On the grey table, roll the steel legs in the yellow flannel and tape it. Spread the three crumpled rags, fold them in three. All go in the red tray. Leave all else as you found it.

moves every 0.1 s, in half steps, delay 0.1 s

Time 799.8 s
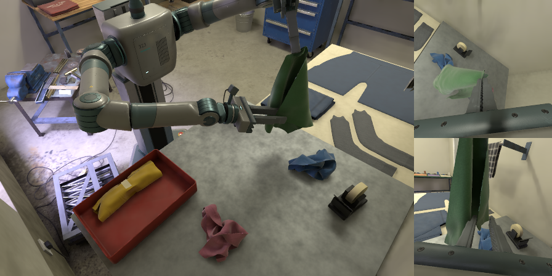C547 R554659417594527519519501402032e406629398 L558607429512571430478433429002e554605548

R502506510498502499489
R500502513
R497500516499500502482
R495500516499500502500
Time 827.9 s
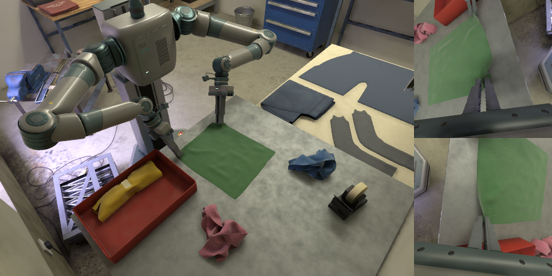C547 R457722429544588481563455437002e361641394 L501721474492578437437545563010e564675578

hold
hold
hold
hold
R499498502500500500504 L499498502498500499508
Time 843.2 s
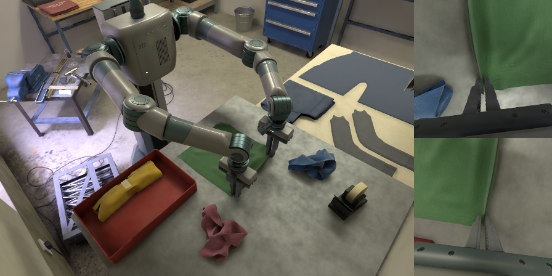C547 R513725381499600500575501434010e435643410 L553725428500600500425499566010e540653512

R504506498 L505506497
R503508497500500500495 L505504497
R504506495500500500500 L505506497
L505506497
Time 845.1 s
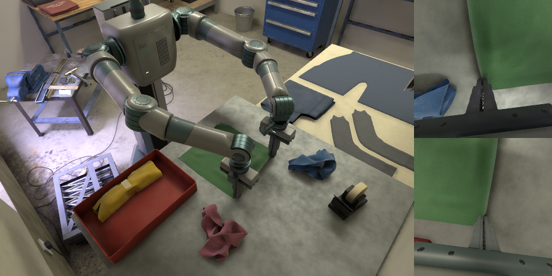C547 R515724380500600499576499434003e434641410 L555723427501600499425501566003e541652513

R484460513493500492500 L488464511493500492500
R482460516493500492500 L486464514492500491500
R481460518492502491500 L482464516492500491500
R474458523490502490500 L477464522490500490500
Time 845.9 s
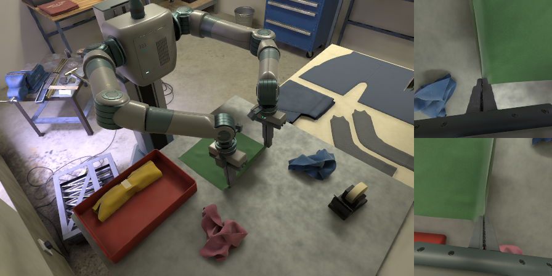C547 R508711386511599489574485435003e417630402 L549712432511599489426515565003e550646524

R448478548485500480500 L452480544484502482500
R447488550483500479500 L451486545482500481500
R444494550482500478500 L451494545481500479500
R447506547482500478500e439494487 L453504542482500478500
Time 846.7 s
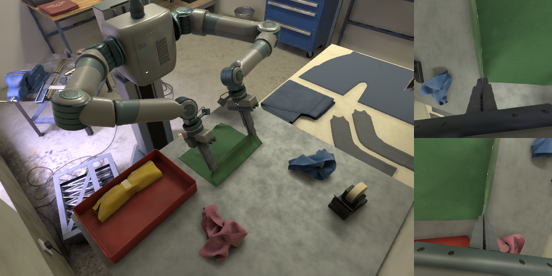C547 R491710401535588468565453441002e390626395 L534711446535588468434547559003e558647538

R473532524484500482500 L477528522484500482500
R479532519484500482500 L481528518485500483500
R485530516485500483500 L483528515485500483500
R488530511485500483500 L488526511487500484500
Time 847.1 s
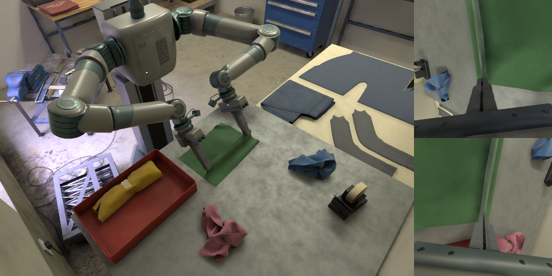C547 R487715405544581460560441446002e387633394 L530716449543581460440559554003e558652538

R491528511487500484500 L492526509487500484500
R492528507488500486500 L497524507488500486500
R495524506490500487500 L496524505490500487500
R497516503492500491500 L497514503492500491500
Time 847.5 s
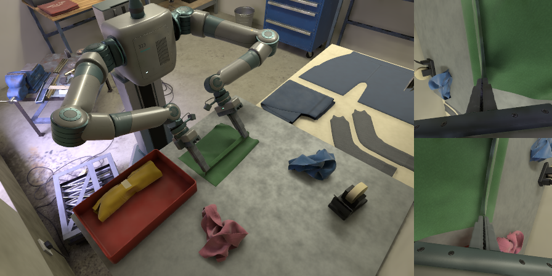C547 R486720406550574455555433450002e386639393 L529720450549574455445567550003e557656538

Re509510502
hold
L500504503
hold
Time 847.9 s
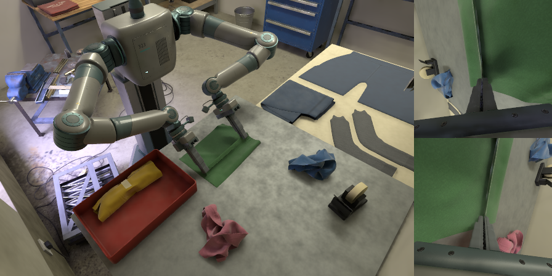C547 R485722406553570453552429452002e386642393 L528721450552571452448571547003e556658537

hold
hold
hold
R499498502500500500510 L500498503500500500510
R499498502500502500509 L502498501500500500508
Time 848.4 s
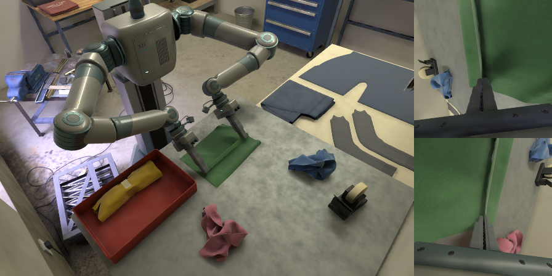C547 R485722406553571453552429452002e386642393 L528722450552571452447571547005e556658537

hold
R500502503
R500502503500500500507 L499500502500500500508
hold
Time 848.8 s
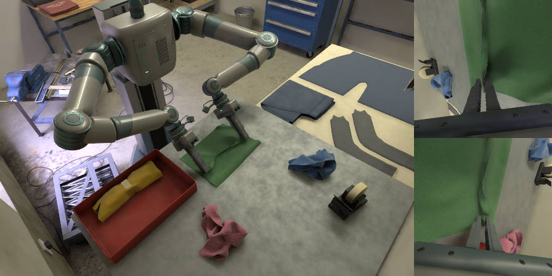C547 R485722406552570452552429452011e386642393 L529721450552571452448571547013e556658537

hold
hold
R496502505 L496500505
R491494508 L492492509
R487486513 L487484513
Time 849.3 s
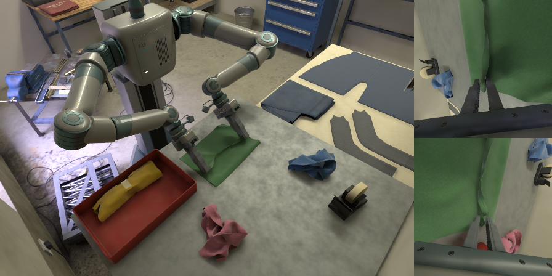C547 R485721406553570452552429453017e386642393 L528721451552570452448571547018e556658537

R484478513 L486476514
R485472516 L483472515
R485470516 L483472515
R486474514502500501500 L483476515502500501500
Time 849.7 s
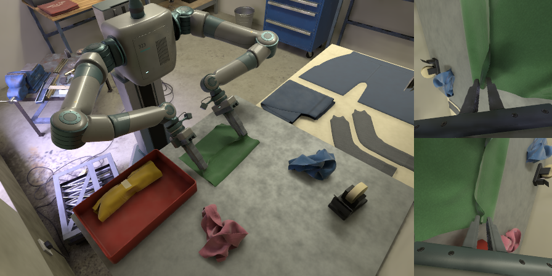C547 R483718408553570452552429452018e384641393 L526718453552571452447571547018e557657537

R487480513505500507500 L484482513505502504500
R484486513508500512503 L482486513510502510503
R481488518513500518500 L476488514515502517500
R477486520517502521500 L471486517518500522500
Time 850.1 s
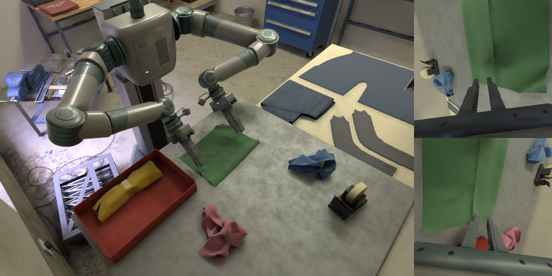C547 R481715410550574455555433450021e383637393 L523715455549574454446567550021e557654537

R474486523520502523500e503452505 L467486519520500523500
R474484523520502523504 L464484520520500523504e499472494
R474484523521502525500 L464484520520502523500e501474498
R473484524521502525500 L464484520520502523500
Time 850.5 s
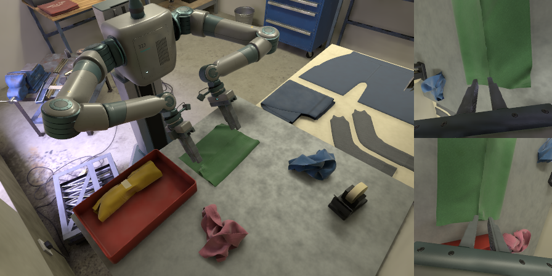C547 R476713414538585464563448442025e383628394 L517713458538585464437552558025e557650536

R473484524521502525500 L464486522521502525500
R473488527521500525504 L464492522521502525503
R473492527521500525500 L466496524522502523500
R470500527521500525500 L466502524521500522500
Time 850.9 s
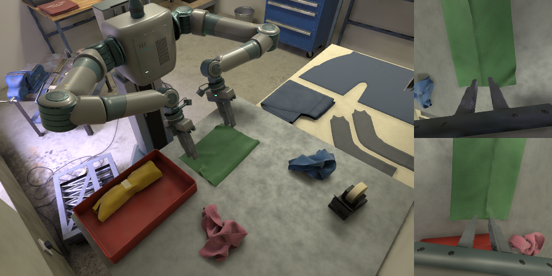C547 R472711417527593474568463437029e384624395 L512711461526593474432537563028e557648536

R469508529522500523500 L466508526521500522500
R468516531521500522500 L466516529522498523500
R469520532521500522500 L467520532522498523500
R469522532521498522503 L469522532521498522503
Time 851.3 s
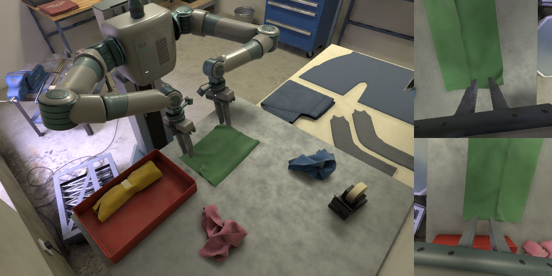C547 R467713423513598487572482433029e385623395 L506713465513598488428518567028e556649535

R472522529519498521500 L472522532519500521500
R474518526516498518500e513508500 L476518527516500518500
R481514521512500514500e514504501 L481514521512500514500
R487508516508500509500 L486510514508500509500
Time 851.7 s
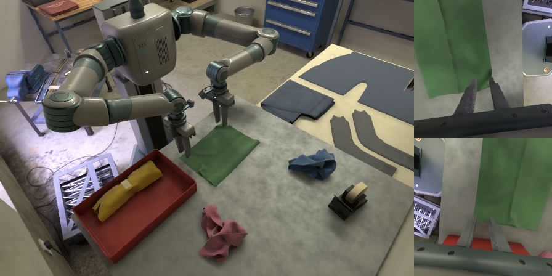C547 R462717427502600498574497432032e387625395 L502717470502600498427503568031e556653535

hold
R496500505
hold
hold
hold
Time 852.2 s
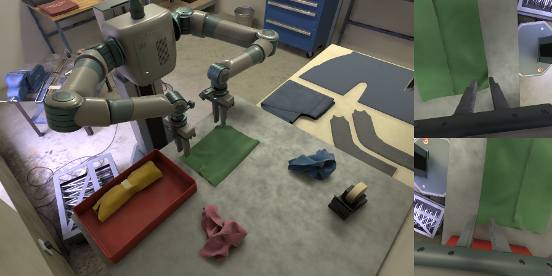C547 R462717428500600500574500432032e387625395 L501718471500600500427500568031e556654535

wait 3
R497506503 L500506503500498500500
R497514503 L499514504
R496522505502500501500 L498522506
R499524504 L495524506
R498524506 L495522506
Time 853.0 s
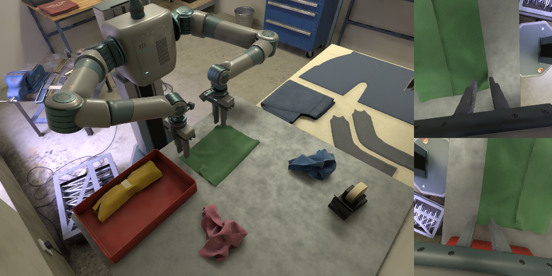C547 R461719428500600500574500432032e387626395 L501720471500600500426500568031e556655535

R496522505 L496522505
R497514503 L497514503
L497508503
hold
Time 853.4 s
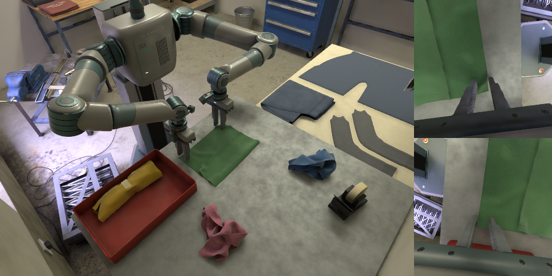C547 R461723428499600500574501432032e388629395 L500723471500600500426500568031e556657536

hold
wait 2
R500500503 L500500503
R499502502 L500502503
R499504502 L500504503
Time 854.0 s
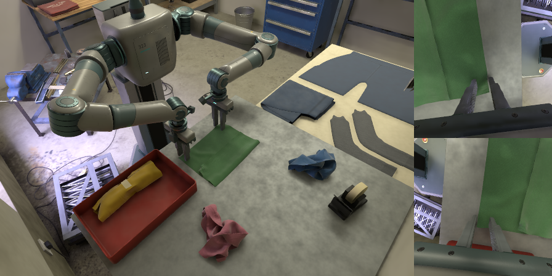C547 R461724428500600500574501432032e388629395 L500724471500600500426500568031e556658536

R499506502500500500496 L499504502500498500496
R500506503 L500504500
R502504501500500500495 L501504498500500500495
R503504500 L504506498
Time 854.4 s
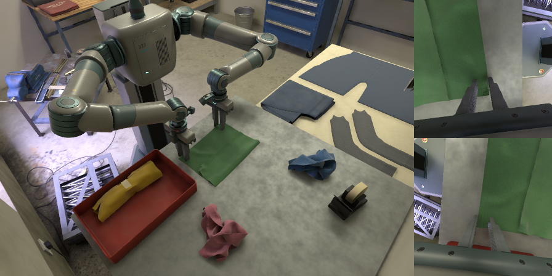C547 R461725428500600500574500432023e388629395 L500725471500600500426500567023e556658536

R504504498500500500495 L504506498502500501495
R504504498 L504504498
R504504498500500500494 L504504498500500500496
R504504498 L504504498
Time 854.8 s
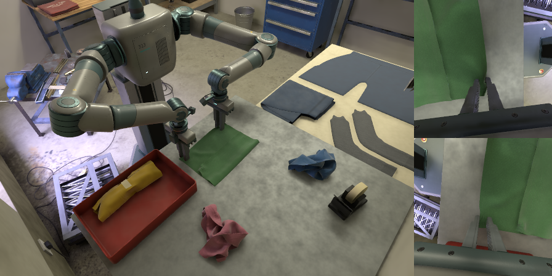C547 R462725428500600500574500432013e389630395 L501725471500600500426500567013e556658535

R504504498500500500496 L504504498500500500496
R504504498 L506506499
R503504497500500500497 L506504499500500500497
R503504497 L506504499
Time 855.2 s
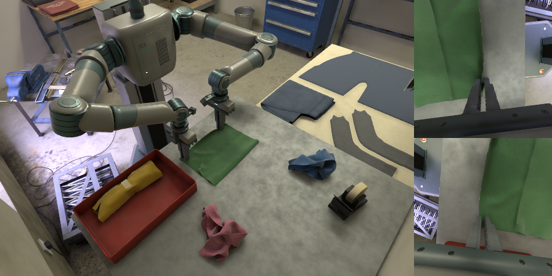C547 R463725427500600500574500432004e389630395 L502725470500600500426500567006e556658535

R503504497500500500495 L504504498
R503504497 L504504498
R504504498 L504504498
hold
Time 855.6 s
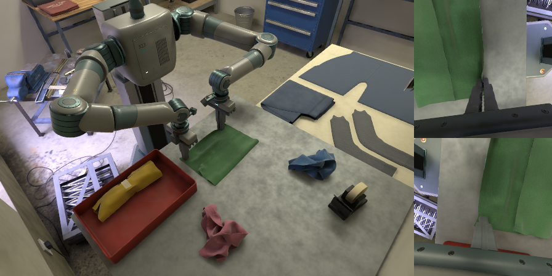C547 R463725427500600500574500432000e389630395 L502725470500600500426500567005e556658535

R501504498
L502504501
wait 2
R500496500498500499500
R500492500498500499526
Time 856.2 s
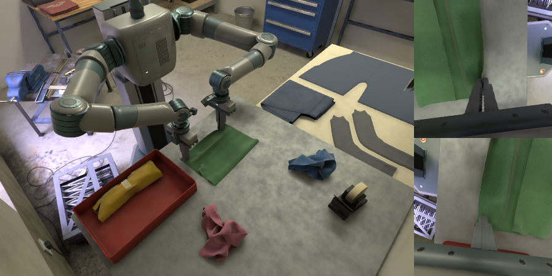C547 R463725426500600500574500432000e390630395 L503725469500600500426500567005e556658535

R497488503
R496484505498500499531
R495486506
R496490505
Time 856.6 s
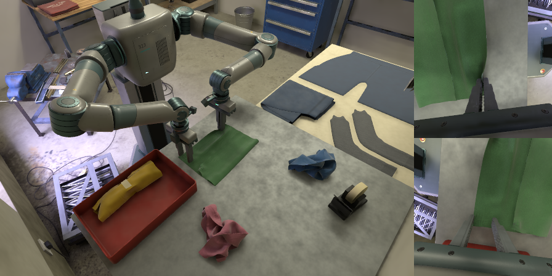C547 R463723426501600500574499432046e389629395 L503725469500600500426500567005e556658535

hold
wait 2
R496502505
R494508508
R494510508
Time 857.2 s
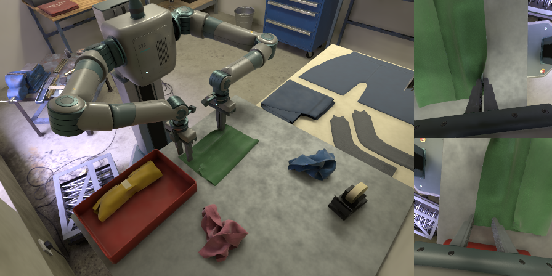C547 R463722427501600499574499432046e388628395 L503725469500600500426500567005e556658535

R496508505
hold
hold
hold
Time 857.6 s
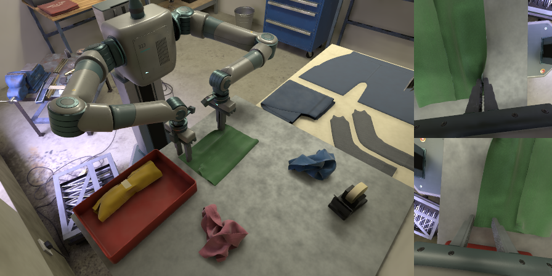C547 R462724427501600499574499432046e388629395 L503725469500600500426500567005e556658535

hold
R499502502
R499504502
R499506502
R500506503500500500495
R502506501
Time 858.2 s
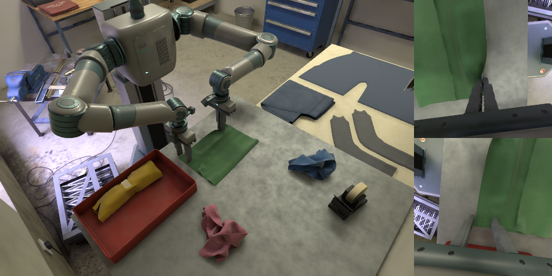C547 R462725427501600499574499432046e388630394 L503725469500600500426500567005e556658535

hold
hold
R502504501500500500494
hold
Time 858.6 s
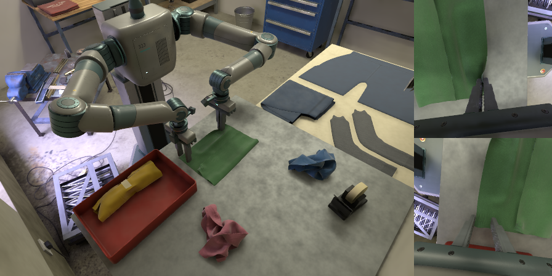C547 R462725427500600499574499432035e389630394 L503725469500600500426500567005e556658535

R500504500500500500495
hold
R500504500500500500494
hold
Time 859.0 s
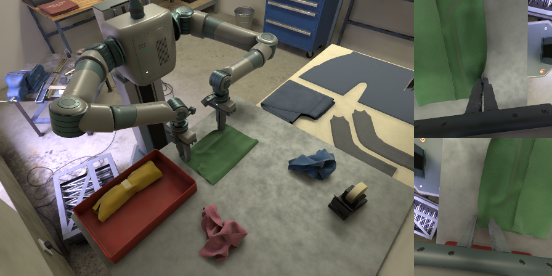C547 R462725427500600499574500432030e389630394 L503725469500600500426500567005e556658535

R502504501
hold
R502504501500500500496
hold
R499504502
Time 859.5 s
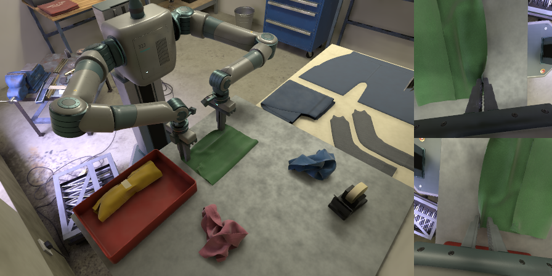C547 R463725427500600499574499432020e389630395 L503725469500600500426500567005e556658535

hold
R499504502500500500495
R500504500
R500504500500500500495
hold
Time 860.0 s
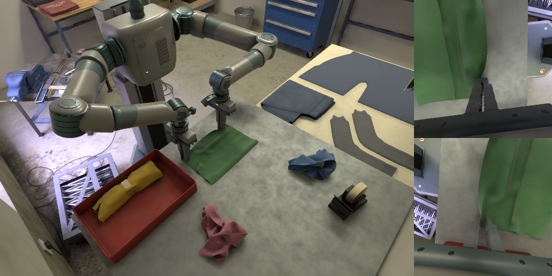C547 R463725427501600499574499432015e389630395 L503725469500600500426500567005e556658535

R500504500500500500496
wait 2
R500506500
R503504500
hold
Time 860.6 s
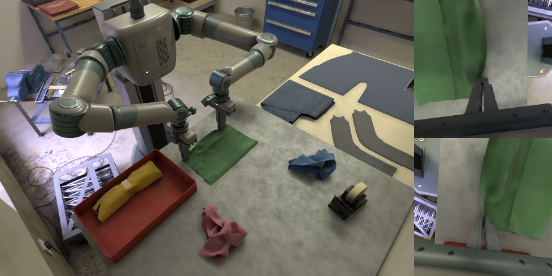C547 R463725427501600499574499432007e389630395 L503725469500600500426500567005e556658535

hold
R499504502
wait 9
R499506502
hold
R499504502
hold
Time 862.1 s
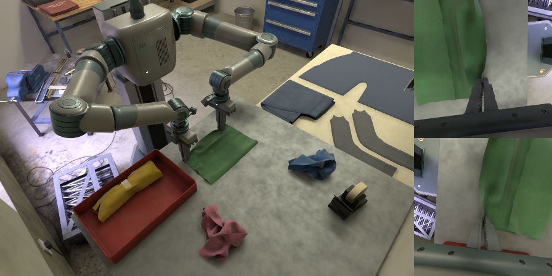C547 R463725427501600499574499432007e389630395 L503725469500600500426500567005e556658535

hold
hold
hold
hold
hold
hold
hold
hold
hold
R499506502
hold
R499504502
hold
hold
hold
hold
hold
hold
hold
hold
hold
R499506502
hold
R499504502
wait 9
R499506502
hold
R499504502
hold
hold
R499498502502500501500 L500498503502500501500
R500492500 L502490501
R501484498503500503500 L503482500502500504500
R504478498503502503495 L504474498502502504495
R504474498505502504500 L505470497502502504500
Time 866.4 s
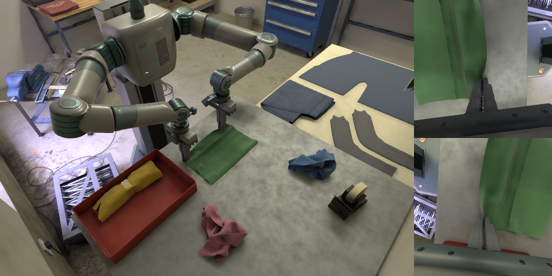C547 R463724426500600500574500432005e389630395 L503724469499600501426499567003e556657535

R507472498505500504500 L507468495505500504500
R509470492505500507500 L510468490506500505500
R513470487507500508500 L514466486507500508500
R517470485507502508500 L521466481507502508500
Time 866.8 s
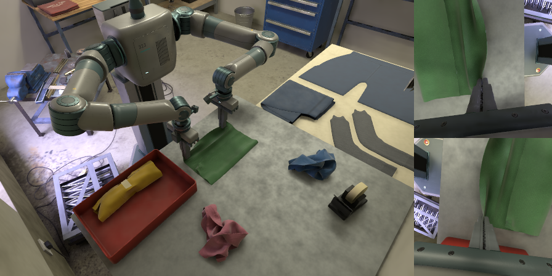C547 R465719425497600503573504432002e390628395 L504718468496600504426495567002e556654534

R522468482508502509500 L523464478508502509500
R526468477510500510500 L528466474510502510500
R530470473511500512500 L532468469511502512500
R532474469513500513500 L539472464511502512500
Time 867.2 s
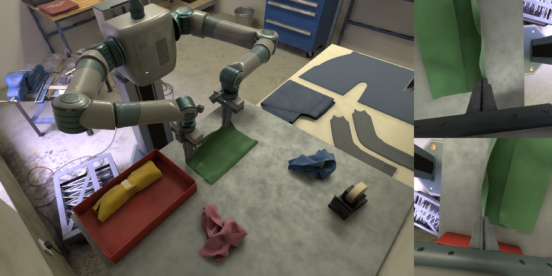C547 R468714421492599508572512432002e394627396 L509713463491599509427487568002e554651532

R536480468512502514500 L543476460512502514500
R538484466513502516500 L543484460512500514500
R538490466513502516500 L544492458513500516500
R535498466513502516500e570518518 L541500461514502514500e469490447
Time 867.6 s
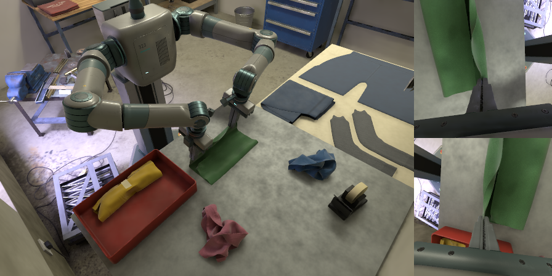C547 R473711416485598515571522433002e401627397 L515709457484597515429478567002e552650528

R532504469513502516500e572522522 L539506464514502514500e460484445
R528510474513502516500e574528523 L533512468514502514500e458488443
R526512477514502514500e571536524 L531516471513502513500e454502442
R522516479514500514500e570538525 L526520477513502513500e454504442
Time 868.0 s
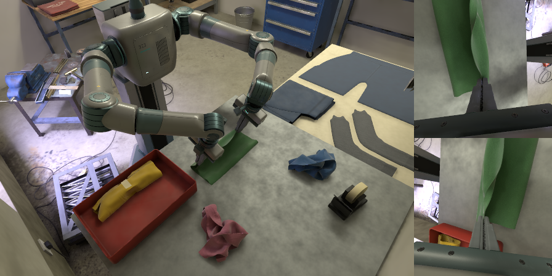C547 R480712410475594525567535434002e414632401 L522710450474593525433464565002e545648517

R518518484513500513500 L522522482511502512500e453502444
R513520487510500513500 L516524487511502512500e450508447
R511520493510502513500 L513522490510502510500e449514446
R507518495508502512500 L508522493510502510500
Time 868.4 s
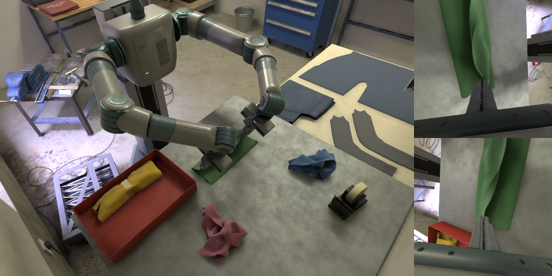C547 R483715407469590532564544437002e421636403 L525714447468589531436455563002e540649511

R504520498510502510500 L505524497510502510500
R500518500508500509500 L503524500508500509500
R500516500508500509500 L499520502508500509500
R499510502 L499512504
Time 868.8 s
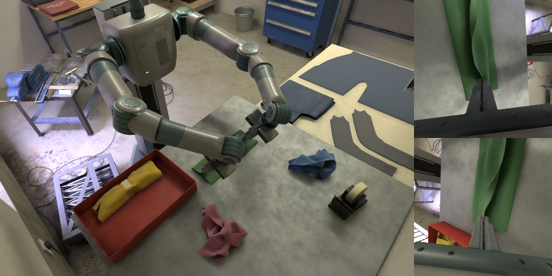C547 R484718406464585537560552439002e428641407 L527718445463585537440448560002e532652503

hold
hold
hold
hold
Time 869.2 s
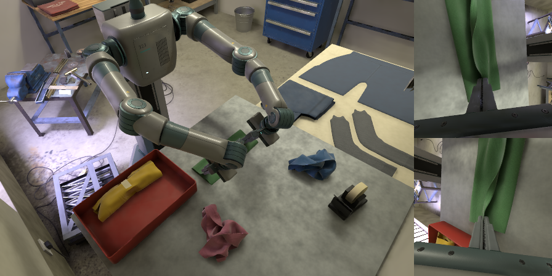C547 R484720406461584539559555441002e431644408 L527720445461584539441445559002e528654500

hold
hold
L495498506
L494498508
hold
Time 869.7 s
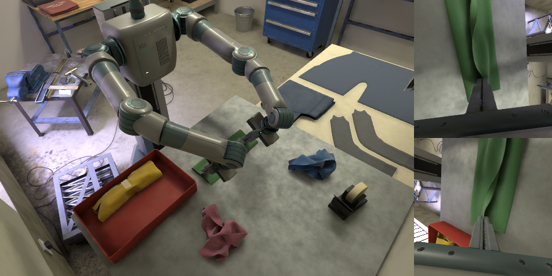C547 R484720406461584539559555441002e431644408 L527720445461584539441445559002e528654501

L495498509
hold
hold
hold
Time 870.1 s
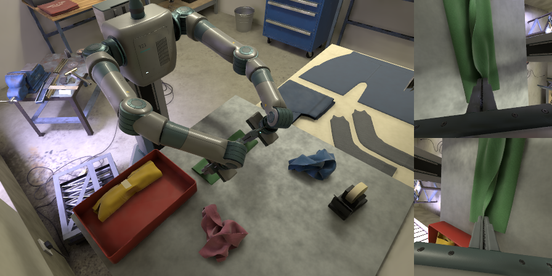C547 R484720406461584539559555441002e431644408 L526720445461584539441445559002e529654502

R497496503500500500510 L499496504500500500510
R497494503500500500517 L499494504500500500517
R499492504 L499492504
R500492503 L499490504
